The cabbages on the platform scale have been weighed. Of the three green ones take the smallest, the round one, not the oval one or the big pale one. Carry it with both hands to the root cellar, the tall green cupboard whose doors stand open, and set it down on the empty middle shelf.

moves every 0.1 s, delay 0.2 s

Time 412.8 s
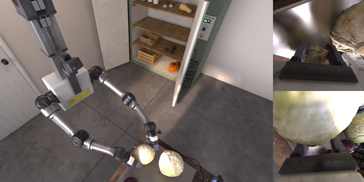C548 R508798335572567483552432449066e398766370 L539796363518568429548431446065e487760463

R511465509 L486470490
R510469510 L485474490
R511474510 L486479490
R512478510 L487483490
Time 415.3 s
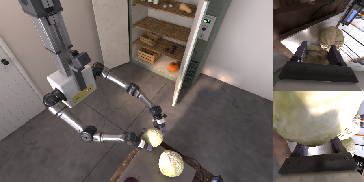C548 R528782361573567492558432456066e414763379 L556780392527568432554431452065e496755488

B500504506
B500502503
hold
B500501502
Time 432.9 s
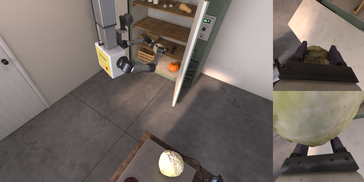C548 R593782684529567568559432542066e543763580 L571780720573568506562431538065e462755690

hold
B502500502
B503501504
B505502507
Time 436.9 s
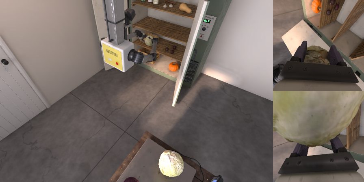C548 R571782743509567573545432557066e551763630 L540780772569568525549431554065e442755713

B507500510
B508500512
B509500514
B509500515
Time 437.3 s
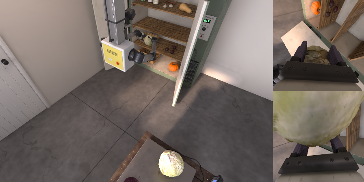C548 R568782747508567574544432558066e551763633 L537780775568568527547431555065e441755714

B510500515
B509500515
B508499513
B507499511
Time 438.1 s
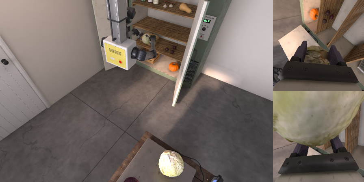C548 R561782760502567574540432561066e552763646 L527780786566568532543431558065e436755718

B518498500
B531497500
B543497500
B553496500
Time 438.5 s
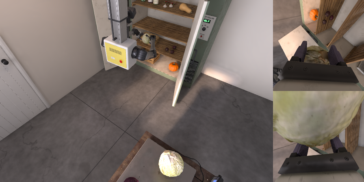C548 R562783763502568574540432561066e553763649 L529781789565569532543431559065e437755720

B560495500
B565495500
B567495500
B567494500
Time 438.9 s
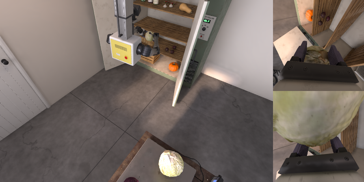C548 R576782782502567574540432561066e566763666 L543780808566568532543431558065e449755737

B565494500
B560495500
B552496500
B543497501
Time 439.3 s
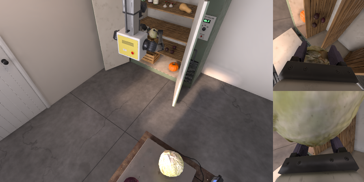C548 R593781805502567574539431561066e582763688 L560780831566568532543431558065e466755760

B532498501
B520498500
B508499499
B507500500
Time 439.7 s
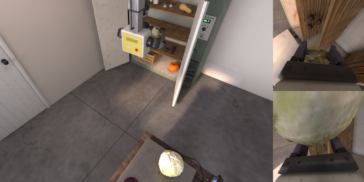C548 R603781820502567574539431561066e593763704 L569779845566568532543431558065e477755775

B517499500
B531497500
B543496500
B553496500
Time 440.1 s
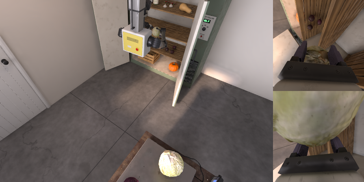C548 R604783822502568574540432562066e596763707 L571781847565569532543432559065e480755779

B560495500
B565495500
B567495500
B567494500
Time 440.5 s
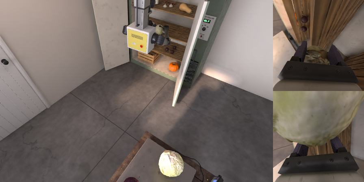C548 R617782838502567574540432561066e609763724 L583780863566568532543431558065e492755796

B565494500
B560496500
B553496500
B543496500
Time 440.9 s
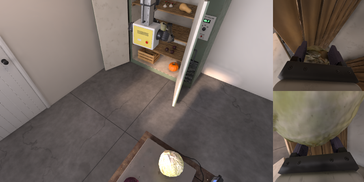C548 R636781864502567574539431561066e625763747 L603780889566568532543431558065e509755818

B533497500
B521499500
hold
hold
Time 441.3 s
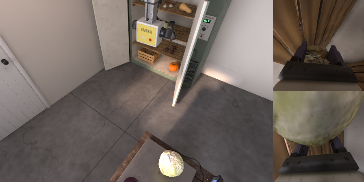C548 R646781878502567574539431561066e637763762 L613779903566568532543431558065e520755834

hold
hold
hold
hold
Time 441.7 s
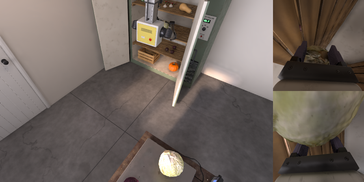C548 R646782878502568574539432561066e638763764 L612780903566568532543431559065e521755835

hold
hold
hold
hold
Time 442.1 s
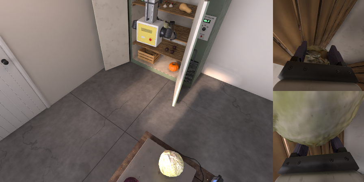C548 R646782878502567574539432561066e638763764 L613780904566568532543431558065e521755835

L514496490
R489493510 L514499490
R489496510 L514501490
R489497510 L514502489
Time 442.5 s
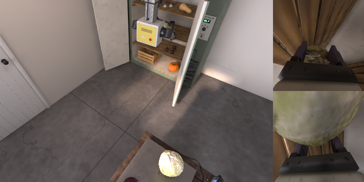C548 R646782878502567574539431561066e638763764 L613780904566568532543431558065e521755836

R489497510 L514502489
R488497511 L514502490
R489497511 L514502490
R489496510 L514501489
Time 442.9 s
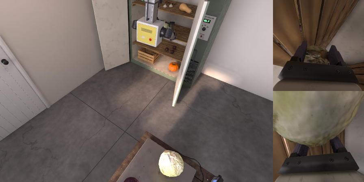C548 R646784878502567574539431561066e637764764 L613782904566568532543431558065e521756835

R489496510 L514502489
R489497510 L514502489
R489497511 L514502490
R489496511 L514501490
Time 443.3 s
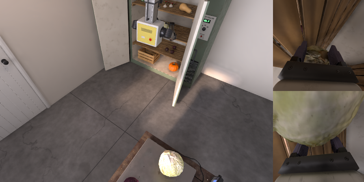C548 R646786878502567574539432561066e637764764 L613784904566568532543431558065e522757835

R488495511 L514501490
R488494510 L514501490
R489494510 L514500490
R489494511 L514500489
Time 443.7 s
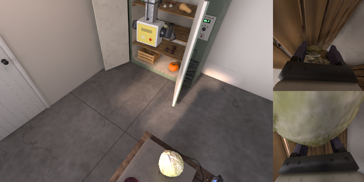C548 R646789878502567574539432561066e636765763 L613787904566568532543431558065e522758834

R489495511 L514500490
R489494511 L514500490
R489494511 L514500490
R489494511 L514500490
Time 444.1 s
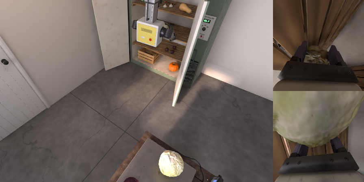C548 R646791878502567574539432561066e636765763 L613789904566568532543431558065e522758834

R489495511 L514500490
R489495511 L514500489
R489495510 L514500489
R489496510 L514502490
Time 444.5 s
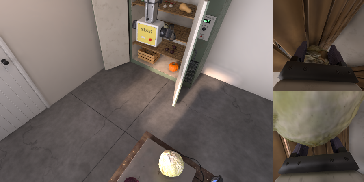C548 R646792878502567574539431561065e636766763 L613790904566568532543431558065e523759833

R489498510 L513503489
R490499509 L513504489
R500499500500500500500 L501500500500500500500
hold
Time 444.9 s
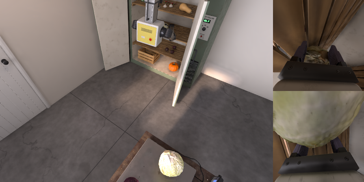C548 R646793879502567574540431561065e636766763 L613791904566568532543431558065e523759833

hold
L500499499
hold
R503499498500500500530 L497498502500500500530
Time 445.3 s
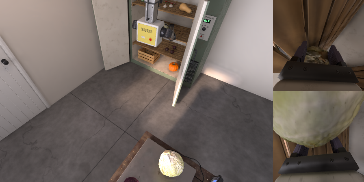C548 R646792879502567574539431561064e636766763 L613791904566568533543431558064e523759833

R510497492e513502491 L489496507
R515492485e522504485 L482490510
R514482481e523506483 L479481508
R508478484e517504487 L483477503
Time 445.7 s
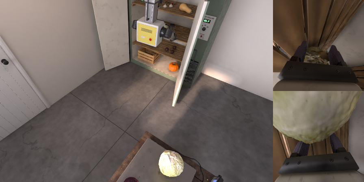C548 R649792876502567574539431561064e638766762 L610790906566568533543431558070e522759834

R503485492 L490485502
L497495501
hold
hold
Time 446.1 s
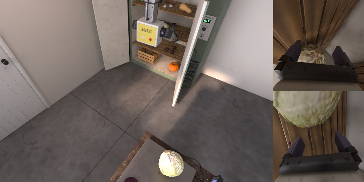C548 R651785871502567574539431561094e645768757 L604783908566568533543431558094e515757836

hold
hold
B498500500
B491500500
B480501500
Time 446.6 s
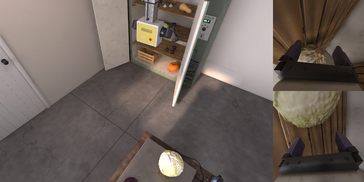C548 R651785871502567574539431561094e645768757 L604783907566568533543431558094e515757836

B468503500
B457504500
B447504500
B440505500
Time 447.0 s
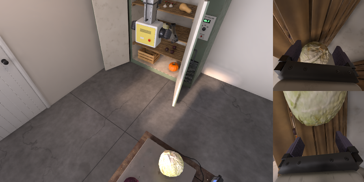C548 R646785864502567574539431561094e641768751 L599783900566568532543431558094e511757830

B435505500
B433505499
B433506499
B435506500
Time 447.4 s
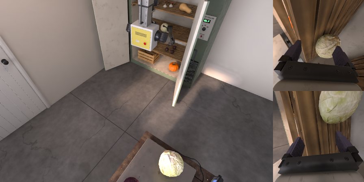C548 R631785843502567574539431561094e626768731 L584783879566568532543431558094e497757810

B439504500
B445504500
B454504500
B465503500
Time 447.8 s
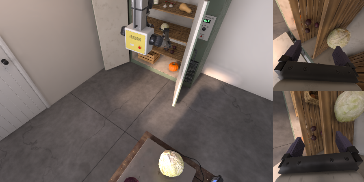C548 R615785821502567574539432561094e610768709 L568783857566568532543431558094e481757788

B476502500
B488501500
hold
hold
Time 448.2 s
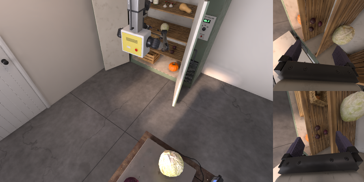C548 R607785810502567574539432561094e601768696 L560783846566568532543431558094e471757775

hold
hold
hold
hold
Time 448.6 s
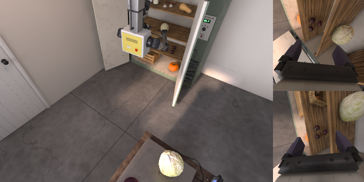C548 R607785811502567574539431561094e600768696 L560783847566568532543431558094e471757775

hold
hold
hold
hold
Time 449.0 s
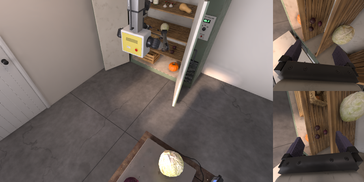C548 R607785810502567574539431561094e600768696 L560783846566568532543431558094e471757775

hold
hold
hold
hold
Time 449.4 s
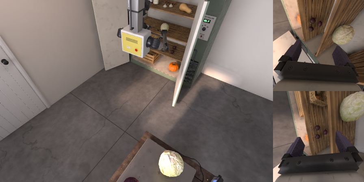C548 R607785810502567574539431561094e600768696 L560783846566568532543431558094e471757775

hold
hold
hold
hold
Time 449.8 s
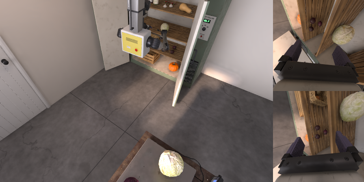C548 R607785810502567574539431561094e600768696 L560783846566568532543431558094e471757775

done
